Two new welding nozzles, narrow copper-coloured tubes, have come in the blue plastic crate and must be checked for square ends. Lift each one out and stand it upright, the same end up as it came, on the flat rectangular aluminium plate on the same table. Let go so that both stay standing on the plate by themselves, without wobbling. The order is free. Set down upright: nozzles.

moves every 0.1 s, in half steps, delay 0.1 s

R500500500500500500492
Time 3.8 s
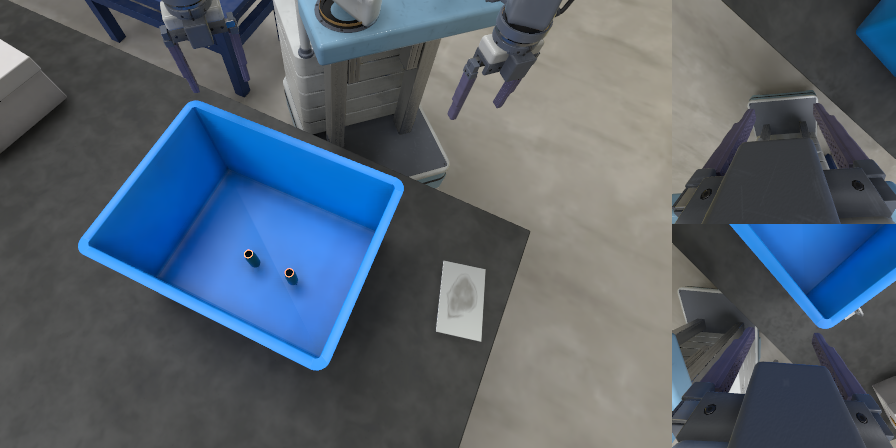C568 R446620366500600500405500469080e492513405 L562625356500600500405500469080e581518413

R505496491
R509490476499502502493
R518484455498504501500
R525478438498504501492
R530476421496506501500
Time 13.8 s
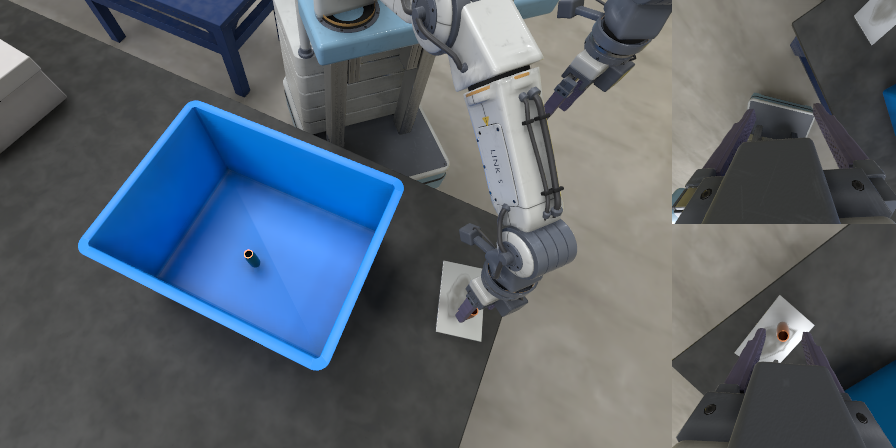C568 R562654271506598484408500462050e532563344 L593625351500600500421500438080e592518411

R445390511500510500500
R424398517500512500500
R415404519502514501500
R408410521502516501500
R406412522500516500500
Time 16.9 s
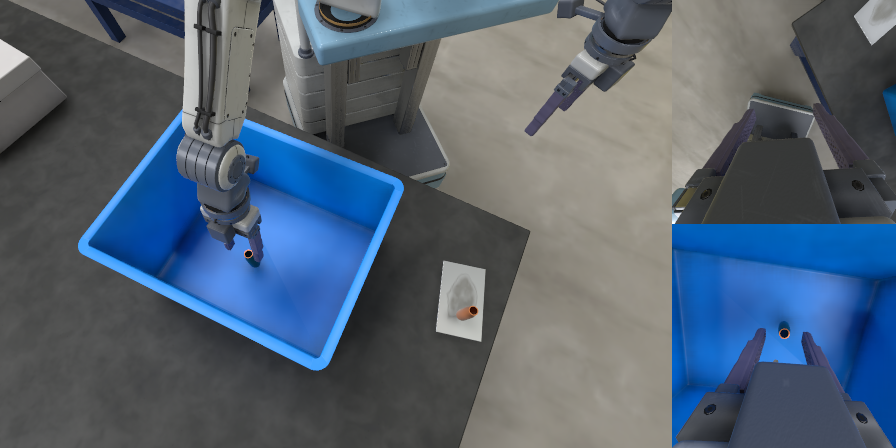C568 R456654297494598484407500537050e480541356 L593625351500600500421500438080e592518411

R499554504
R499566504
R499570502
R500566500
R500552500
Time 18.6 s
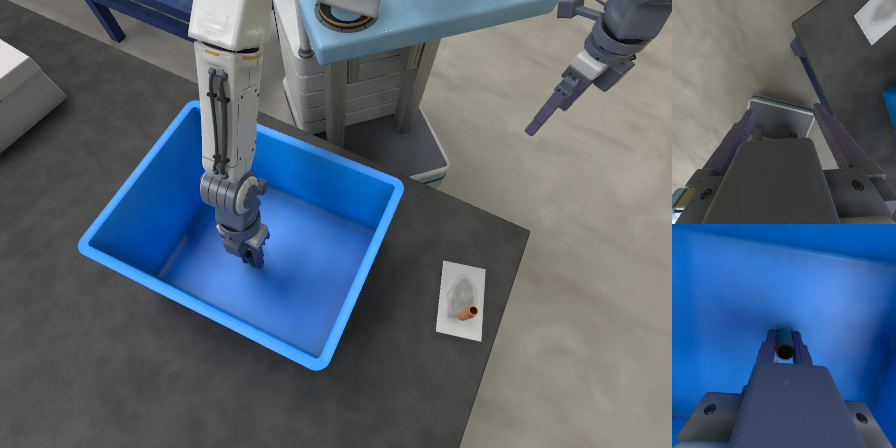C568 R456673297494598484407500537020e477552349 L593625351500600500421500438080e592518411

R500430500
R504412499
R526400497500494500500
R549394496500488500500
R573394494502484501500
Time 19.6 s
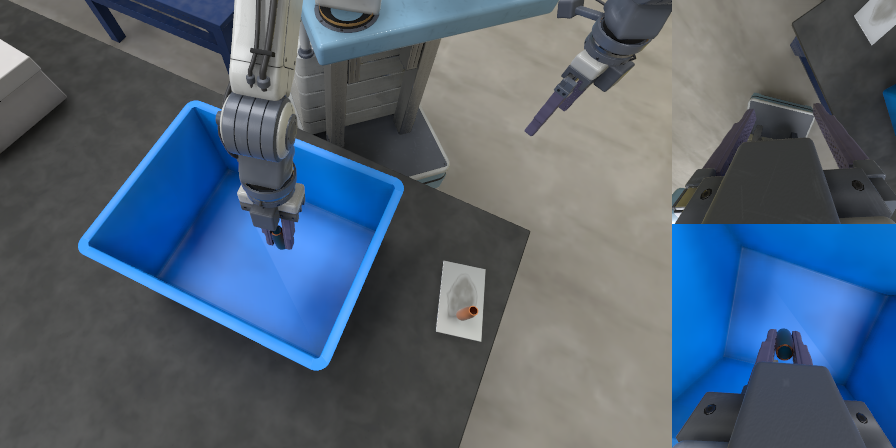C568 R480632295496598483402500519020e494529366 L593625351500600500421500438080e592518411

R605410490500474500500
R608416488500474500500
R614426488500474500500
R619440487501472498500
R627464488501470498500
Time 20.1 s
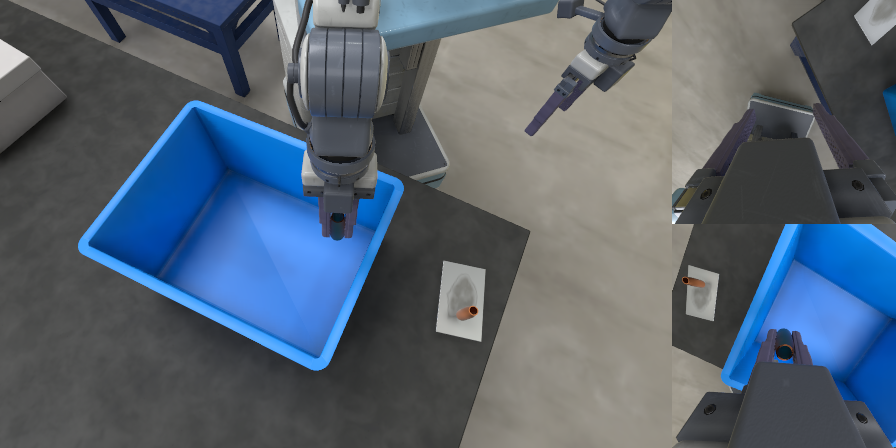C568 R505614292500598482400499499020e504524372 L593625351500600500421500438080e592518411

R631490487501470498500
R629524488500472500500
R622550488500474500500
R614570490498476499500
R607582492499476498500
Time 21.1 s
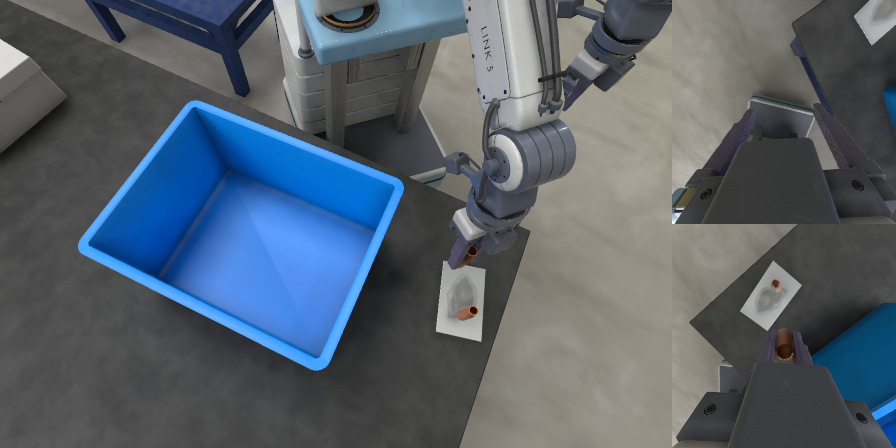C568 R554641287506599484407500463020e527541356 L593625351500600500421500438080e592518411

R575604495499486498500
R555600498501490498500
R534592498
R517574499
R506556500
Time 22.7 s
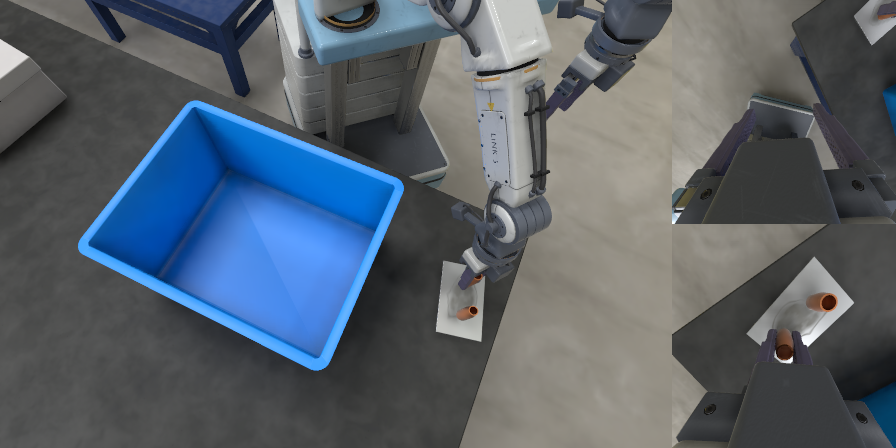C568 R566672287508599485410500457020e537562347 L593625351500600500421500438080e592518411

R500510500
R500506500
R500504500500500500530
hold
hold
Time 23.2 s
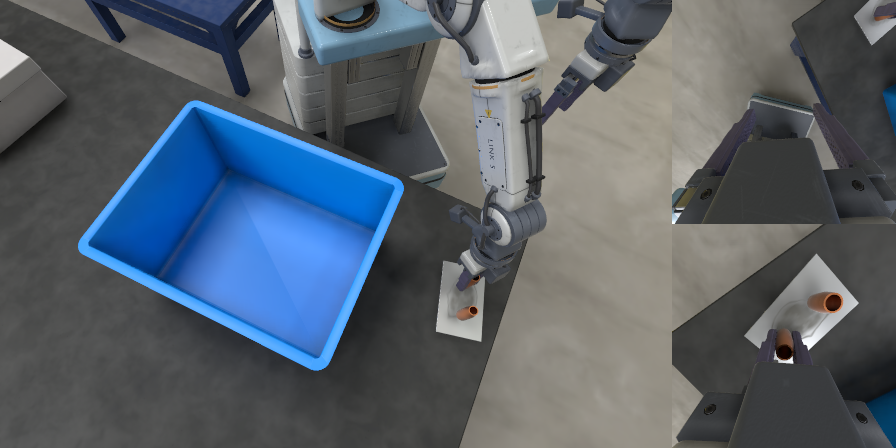C568 R566674287508599485410500457038e537563346 L593625351500600500421500438080e592518411

hold
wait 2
R500482500
R500462500
R500440500
R500428500
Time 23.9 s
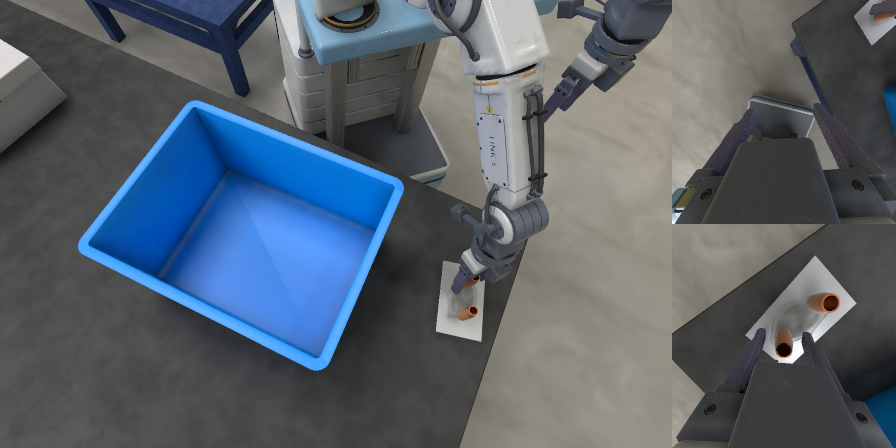C568 R566670287508598485410500457050e536559348 L593625351500600500421500438080e592518411

R499410502
R499398504
R490396520
R480402538
R474420553
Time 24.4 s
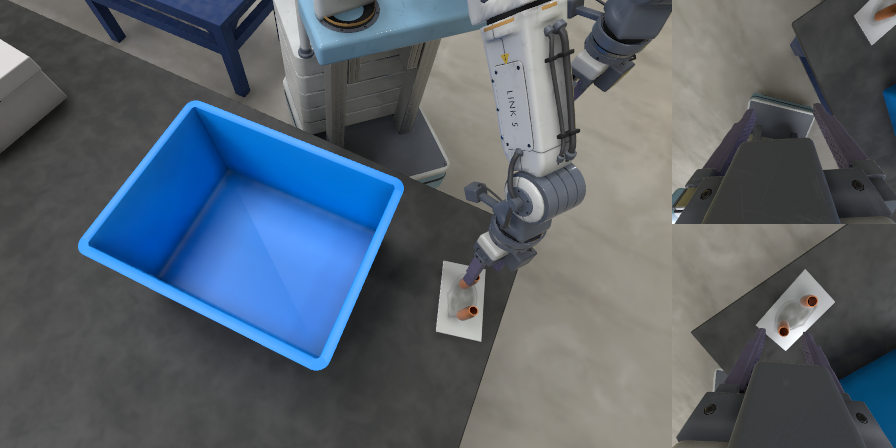C568 R565649289508598484410500457050e532545355 L593625351500600500421500438080e592518411

R473436555
R475454549
R479466542
R486480527
hold
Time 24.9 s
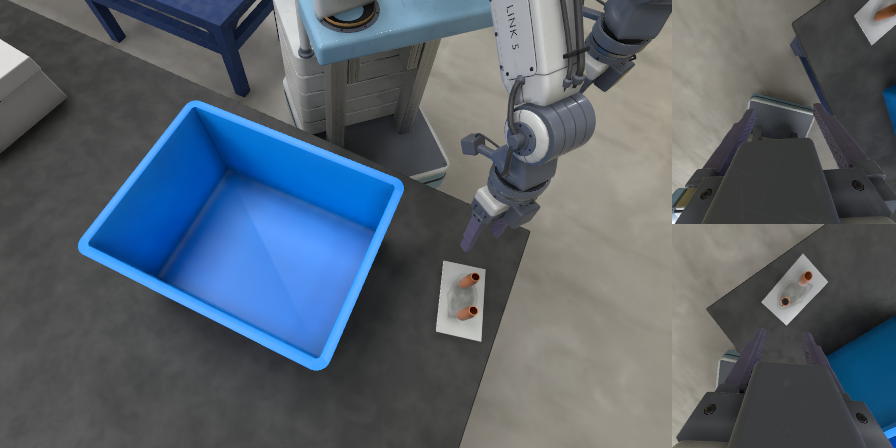C568 R560637299508598484410500457050e528533365 L593625351500600500421500438080e592518411

hold
hold
hold
hold
hold
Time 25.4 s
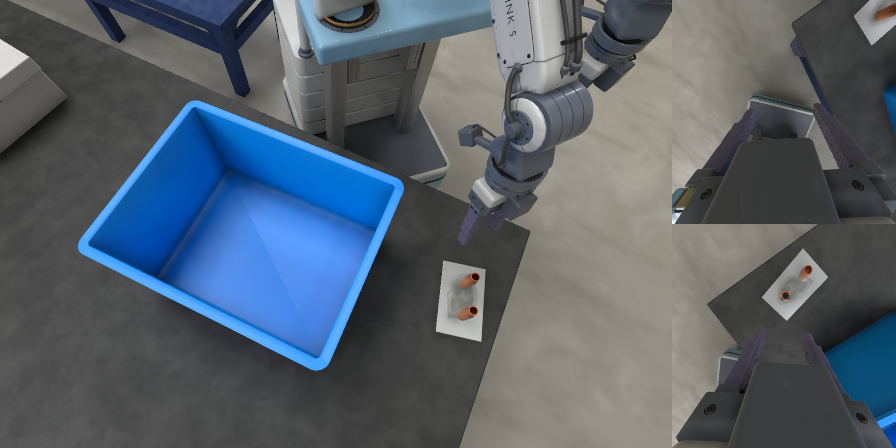C568 R559636300508599485410500457050e528533365 L593625351500600500421500438080e592518411

hold
hold
hold
hold
hold
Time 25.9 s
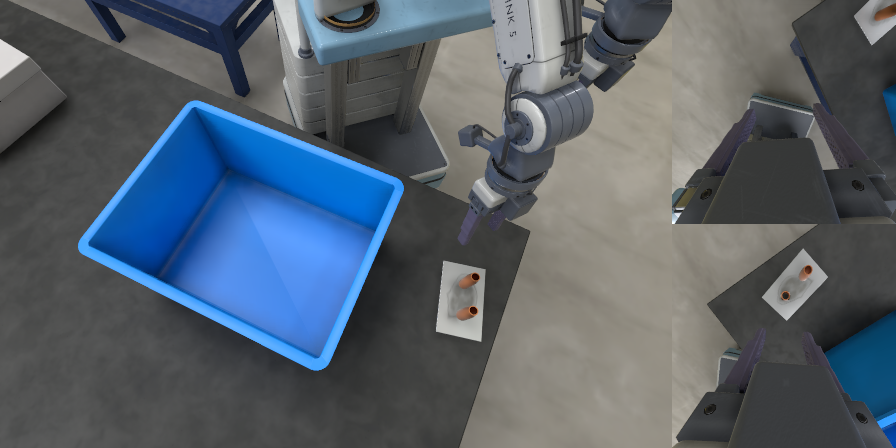C568 R559636300508599485410500457050e528533365 L593625351500600500421500438080e592518411

done
